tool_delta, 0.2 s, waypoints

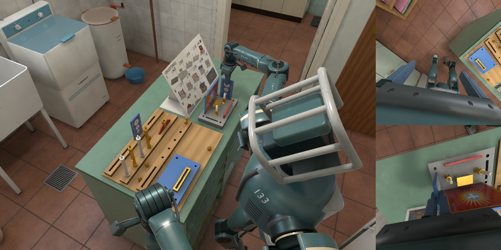R 210 956 1170, 0 100 0, -46 0 -89, 7. L -72 708 242, 0 100 0, -5 0 100, 110. Base. Camera 1108, -1 75 66, 100 1 0

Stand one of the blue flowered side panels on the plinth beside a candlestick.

R500500501500501500493 L500501500500500500500 B500500500
